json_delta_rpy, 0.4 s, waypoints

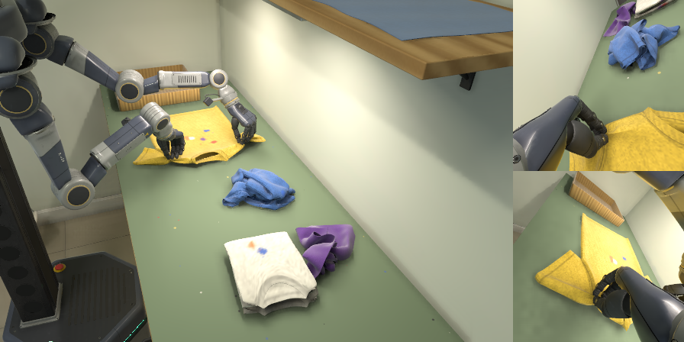R 417 27 815, 0 0 -100, 37 93 0, 0, tips 16 51 122, 22 63 125, 3 51 124, -13 55 121, -27 56 109. L 693 60 815, 0 0 -100, -67 74 0, 0, tips 16 -32 124, 21 -46 124, 6 -45 125, -12 -48 122, -27 -49 109. Base. Camera 353 -1200 1563, 25 79 -56, 96 -29 1

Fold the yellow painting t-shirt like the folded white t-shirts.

{"right": {"position": {"x": -2.3, "y": -2.2, "z": 23.6}, "thumb": {"thumb_x": 4.3, "thumb_y": 25.7, "thumb_z": -15.8}, "index": {"index_x": -1.6, "index_y": -15.4, "index_z": -6.1}, "middle": {"middle_x": 1.2, "middle_y": -6.9, "middle_z": -3.7}, "ring": {"ring_x": 0.0, "ring_y": 0.1, "ring_z": 0.0}, "little": {"little_x": 0.2, "little_y": 0.6, "little_z": 0.0}}, "left": {"position": {"x": -3.5, "y": -2.0, "z": 23.6}, "rotation": {"roll": 0.0, "pitch": 0.1, "yaw": 0.0}, "thumb": {"thumb_x": 3.7, "thumb_y": -35.3, "thumb_z": -16.2}, "index": {"index_x": -2.3, "index_y": 17.5, "index_z": -8.7}, "middle": {"middle_x": -1.3, "middle_y": 7.8, "middle_z": -4.9}, "ring": {"ring_x": 0.0, "ring_y": 0.1, "ring_z": 0.0}, "little": {"little_x": 0.1, "little_y": 0.0, "little_z": 0.0}}}
